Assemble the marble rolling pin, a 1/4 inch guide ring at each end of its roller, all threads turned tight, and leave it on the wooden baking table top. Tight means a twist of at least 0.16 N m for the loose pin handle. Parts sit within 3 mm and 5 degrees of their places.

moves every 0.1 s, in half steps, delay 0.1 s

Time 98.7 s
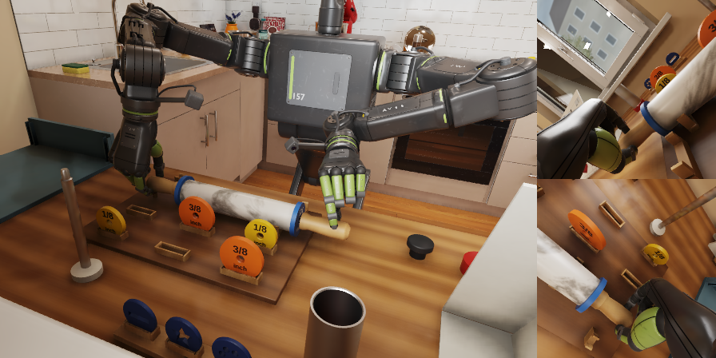C526 R446578411505584553468552421011t515531624i515570625m507544567r490540560l479540554e428513478 L530579381505578438529558576009t515469623i515434625m507455563r490457556l478458551e603526409

hold
R503498501t501507498i501494499m500500499r500500499l500500499 L501500502
R503496503t500501500i500499500m500500502r500499501l500499501 L503496501
R503494503494500502500t500498500i500502500 L502496499509500496500
R504494505486500508500t500496500i500504500r500500501 L500498496530500489500
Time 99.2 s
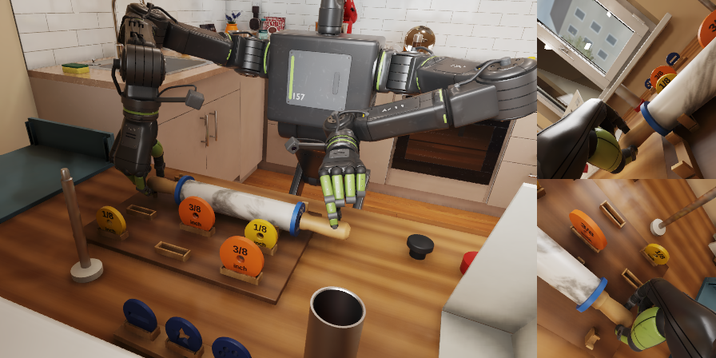C526 R446578411505585553468552421012t515530624i515571625m507544566r490540558l478540553e428513478 L530579381506579439530557576009t515469623i515434625m507455563r490457556l478458551e603526409

R503494507473500513500t500496500i500504500 L499498492554498479500e513478506
R501496508463500514500t500494500i500502500m500500501r500500502l501500501e475480546 L498498488577498471500e507504502
R501498508459500516500t500494500i500498500m500500504l500500503 L497502486588500467500e485516495
R503498507459500516500i500498500m500500505r500500502l500500503 L497506486589502468500e456508491
R505498507461500515500t500505500i500496500m500500506r500500506l501500505 L496508489585502470500
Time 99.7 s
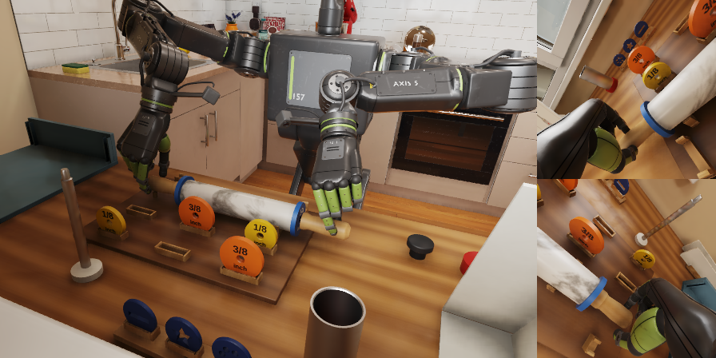C526 R446578411494596526463522410021t515522624i515573625m507544569r490540561l478539555e423509487 L530579379527596493535497593009t515469623i515434625m507455563r490457556l478458551e604524409

R503498507464500514500t500505500i500495500 L497510493575502472500
R503498507470500511500i500498500 L499512496562500477500
R504498505483500506500t500504500i500501500 L500510500537500486500
R503498503i500501500 L502506506
R500498500509500496500t500503500 L505504509484500504500
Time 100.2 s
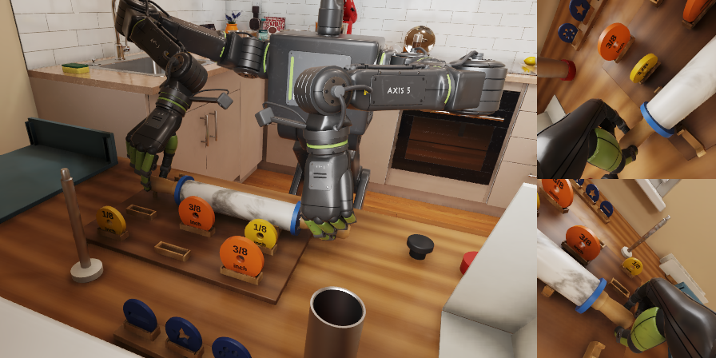C526 R446578411484599501463495407014t515528624i515572626m507544574r490540566l479539560e418510495 L529579378544580540530444577009t515469623i515434625m507455563r490457556l478458551e587526408

R499498498521500492500t500503500 L507502512464500512500
R500496496532500488500t500503500 L508502516443500519500
R499498492541500484500t500503500 L509504518428498525500e574492508
R498500490547500482500t500502499i500495499 L509506518419498529500
R496502491549500482500t500506498i501490498m500500498r500501498l500500498 L509508518414500533500
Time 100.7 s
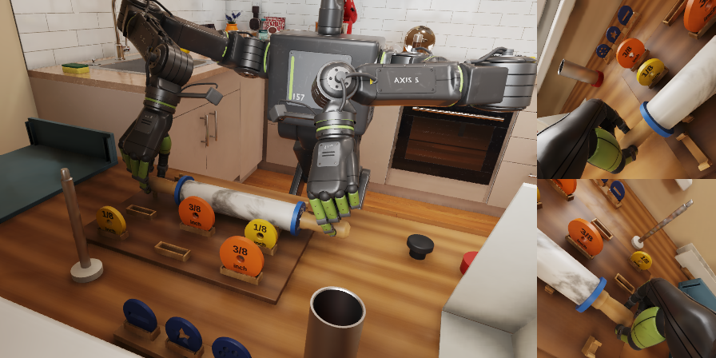C526 R445578411495596527464524410012t515531625i515573626m507544574r490540566l479539560e422509490 L529579380530596499535490593009t515469623i515434625m507455563r490457556l478458551e600524409

R497502493549500482500t501511496i502486497m500500497r500500497 L509510518414500533500e529528502
R497502493549500482500t501512496m500500497r500500497l500500497 L509512518416500532500e503538497
R497502493541500484500t501512496m500500497r500500497 L506512515428500530500e487548494
R498502494531500486500t500511497i501490498 L503510514443500524500e480548493
R499500498518500491500t500505499i500495499m500500499r500500499 L502506510465500515500e481530494
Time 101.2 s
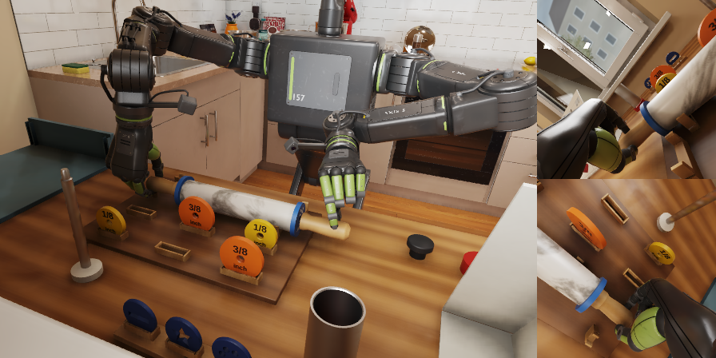C526 R446578411510576564471564429011t516531624i515570625m507544570r490540562l479540556e432515473 L530580381504576435528562573009t515469623i515434625m507455563r490457556l478458551e605531409

R500498500507500497500t500499500i500501500m500500502r500500502l500500501 Le491514499
Rt500498500i500503500 L500502504494500502500
Rt500496500i500504500
hold
Rt500495500i500499500 L501500502
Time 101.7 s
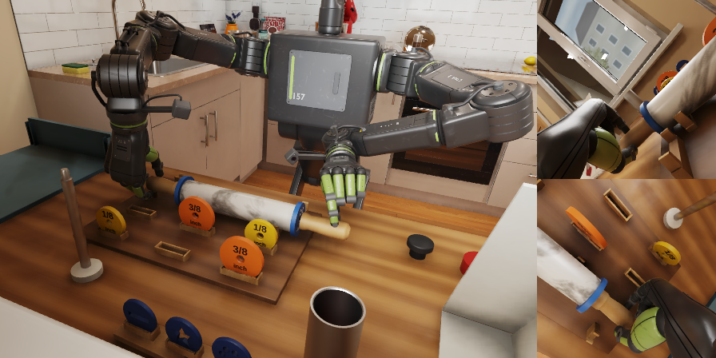C526 R446578411512572569473569433016t515527624i515573625m507544572r490540564l478539557e435517469 L530580381501568427525571566009t515469623i515434625m507455563r490457556l478458551e603535409

Rt500495500m500500501r500500501l500500501
Ri500499500m500500502r500500502
R501496504491500504500l500500501 L500498500513500495500
R502496506481500507500l501500501 L499496496534500487500
R503494507469500514500t500499500m499500501 L498494494554500479500e521456505
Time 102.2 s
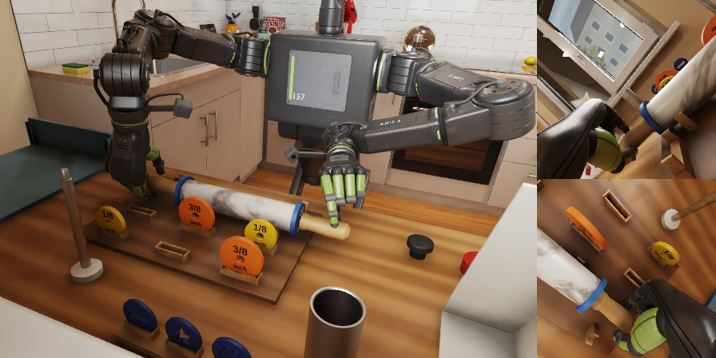C526 R446578411510575565471565430021t515522624i515573625m507544573r490540566l478539559e434516470 L530580381504573431527565571009t515469623i515434625m507455563r490457556l478458551e603535409

R504494509460500518500 L496496491571500473500
R504492511453500518500e460466564 L498498488583500471500e501468504
R504494511450500519500 L497500486589500468500e480486497
R505496509451500518500 L495504487589502468500e452488492
R506498511455500517500 L496508489585502470500
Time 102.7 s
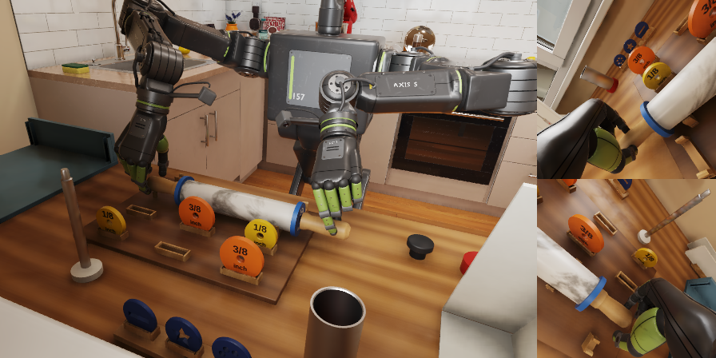C526 R445578411495595530464527411022t515521624i515573625m506544574r490540566l479539559e424508485 L530579379527596492535498594009t515469623i515434625m507455563r490457556l478458551e604525409

R506498511459500516500t500505500i500496500 L497510493574500474500
R505498509466498513500i500499500 L499510496560500477500
R504498505478500509500i500501500 L500510500539502485500
Rt500503500 L501508504519502493500
R501496502504500499500t500503500 L505506507494500500500
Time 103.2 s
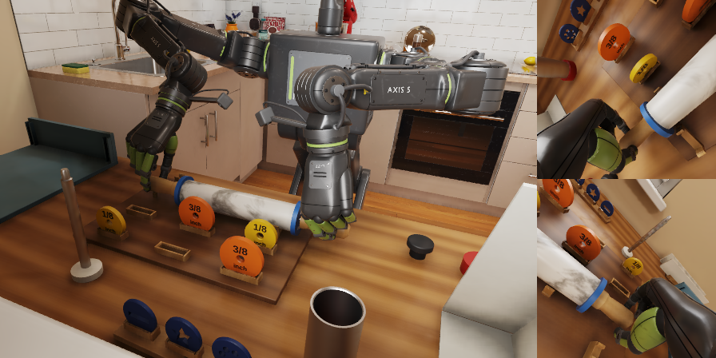C526 R446578411484599501463495407018t515526624i515574625m506544574r490540566l479539559e419508495 L529579379544580540531445577009t515469623i515434625m507455563r490457556l478458551e587525408

R500496500517500494500t500503500 L506504511471500509500
R500498496528500489500t500503500 L507502512451500517500
R499500492537500486500t500503500 L510502515434498523500
R499500492545500483500t500503500 L511504517423498529500e570498510
R496500491549500482500t500499500i500498500 L511508517416500532500
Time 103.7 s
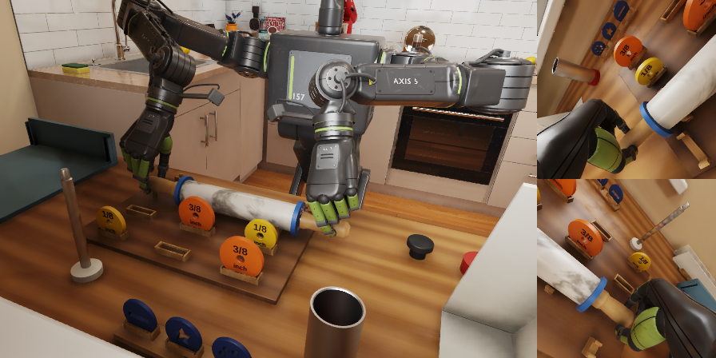C526 R445578411493597524463520409013t515531624i515574625m506544574r490540566l479539559e422507490 L529579380532595505535483592009t515469623i515434625m507455563r490457556l478458551e598525408

R498500490550500481500t500504499i500493499m500500499r500500499 L509510518412500533500e538520505
R499502492549500482500t501509497i501489498m500500497r500500497l500500497 L509512518416500532500e508532499
R499502492542500482500t501511497i501488498 L506512517423500529500e492548495
R498502494535500485500t501511497m500500497r500500497e542526448 L503510514437500526500e481550494
R499500498524500491500i501489498m500500497r500500497l501500498 L502508512454500520500
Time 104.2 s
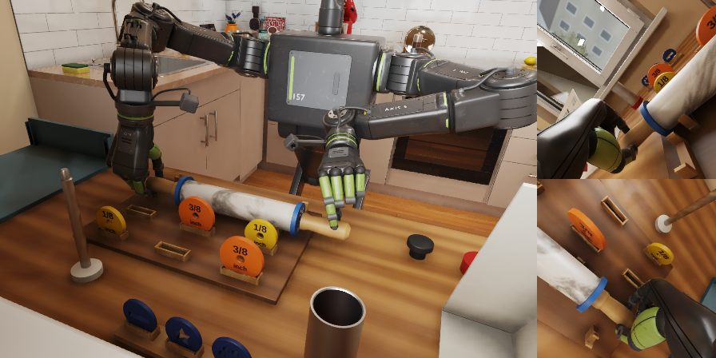C526 R446578411509578562470562427011t515531624i515570625m506544571r490540563l479540556e432513474 L530580381506578438529558576009t515468623i515434625m507455563r490457556l478458551e606530409

R499498498512500498500t501512497m500500497r500500497l501501498 L502504506476500511500
Rm500500497r500500497l500501498
R499498503500500500500
Rm500500497r500501497l500500498
R501498502
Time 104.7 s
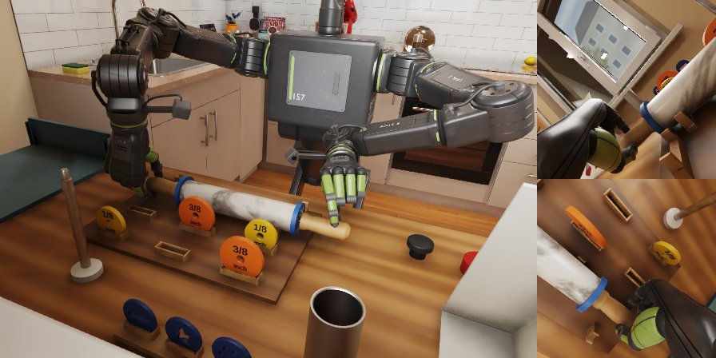C526 R446578411511572569473569433010t515532624i515570625m506544567r491540559l479541554e436515469 L530580381501568427525571566009t515468623i515434625m507455563r490457556l478458551e603536409

Rt500507498i501493499r500500499
R503496503t500501500i500499500m500500501r500499501l500500501 L503496501
R503494503496500501500t500498500i500502500m500500502 L503494501507500497500
R504492505489500504500t500496500i500504500r500500501 L501494497526500490500
R502494506478500509500t500496500i500504500r500500501 L500496494545500483500e517458504
R501494508468500512500 L499496492564500476500
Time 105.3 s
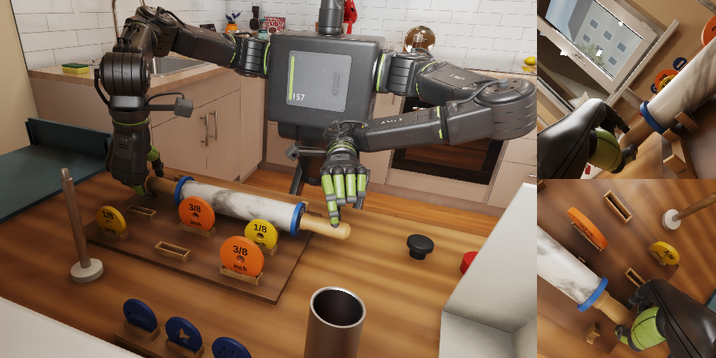C526 R446578411510574566472566430014t515529624i515573625m506544567r491540559l479540553e434514471 L530580381504574433527564572009t515468623i515434625m507455563r490457556l478458551e605534409

R502496510463500514500t500494500i500499500m500500502r500500502l500500502 L496496491577500471500e506464504
R503496507459500516500i500497500m500500505r500500503l500499504 L495500487586500467500e487482499
R505496507459500516500t500496500m500500505r499500503l500499504 L495504487590500466500e457488493
R503496507461500515500t500498500r499501503 L494508489589500468500
R504496509463500514500t500505500i500499500m500500503r500501504l501500503 L495510491583502471500e422498491
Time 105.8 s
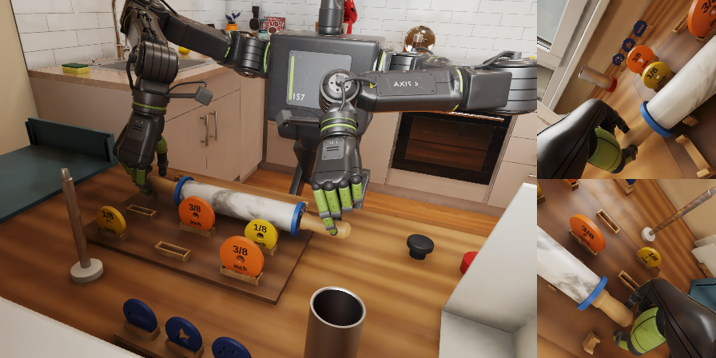C526 R446578411499593537465534413021t515522624i515574625m506543571r490540562l478539557e425507485 L530579379528596494535495593009t515468623i515434625m507455563r490457556l478458551e603524409

R504498509468500512500t500505500 L496512495570502476500e416502493
R503498507476500509500t500505500r500500502 L497512499552500480500
R501498504487500505500t500504500i500499500 L501510502530500489500
Rt500504500 L502506506507502495500
R503496501509500496500t500504500 L504504509481500505500
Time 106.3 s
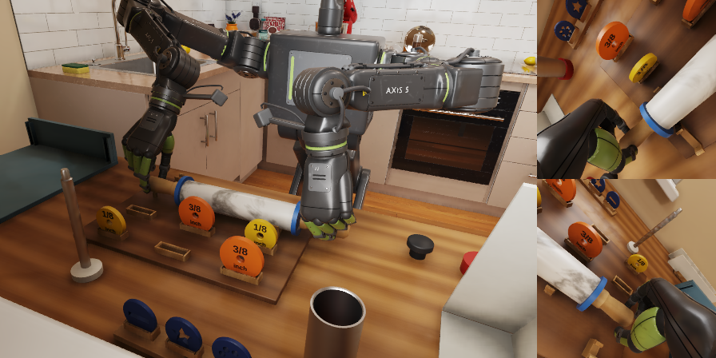C526 R445578411489599512463507407016t515528624i515575626m506543574r490540566l479539560e421506493 L529579379545578543529441576009t515469623i515434625m507455563r490457556l478458551e585525408

R500496500521500492500t500503500 L505502513460500513500
R499498496528500489500t500503500 L508502516441500520500
R498502494534500487500t500503500 L509504518428500525500
R497500493537500486500t500503500 L509506518421498530500e567504509
R499502492539500485500t500500499i500497499 L509508518416498532500e548504508
